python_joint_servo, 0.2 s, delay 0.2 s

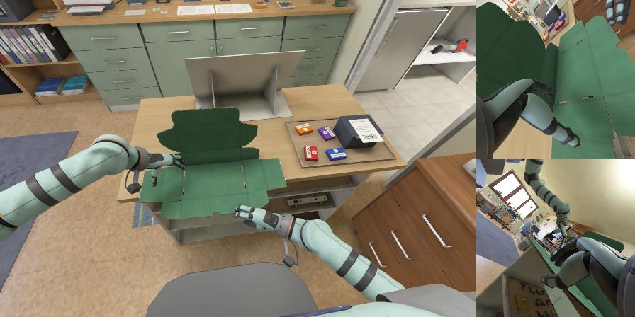R joints -10 31 -33 112 110 -26 -81, 309 -56 869, 37 60 -71, 38 60 71, 28, tips 13 19 104, 18 60 105, 3 60 105. L joints 41 53 -50 106 79 -62 13, 458 154 920, 4 4 -100, -56 83 1, 81, tips 12 11 103, 18 -89 104, 4 -90 105. Torso joints 329. Base. Head -8 50. Camera 92 -9 1451, 60 -9 -79, -14 -99 1
right.servo_j([-0.168, 0.547, -0.570, 1.951, 1.917, -0.448, -1.407])
right.gripper.move(0.028)
right.move_thumb(0.013, 0.019, 0.104)
right.move_index(0.018, 0.060, 0.105)
right.move_middle(0.003, 0.060, 0.105)
left.servo_j([0.712, 0.927, -0.868, 1.850, 1.371, -1.080, 0.224])
left.gripper.move(0.081)
left.move_thumb(0.012, 0.011, 0.103)
left.move_index(0.018, -0.089, 0.104)
left.move_middle(0.004, -0.090, 0.105)
torso.move(0.329)
base.move(0.000, 0.000, 0.000)
head.move(-0.138, 0.871)

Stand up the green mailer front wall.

right.servo_j([-0.149, 0.545, -0.598, 1.950, 1.882, -0.419, -1.387])
right.gripper.move(0.029)
right.move_middle(0.003, 0.059, 0.106)
left.servo_j([0.846, 0.710, -0.951, 1.575, 1.699, -1.107, -0.466])
left.gripper.move(0.080)
left.move_thumb(0.012, 0.011, 0.104)
head.move(-0.137, 0.870)
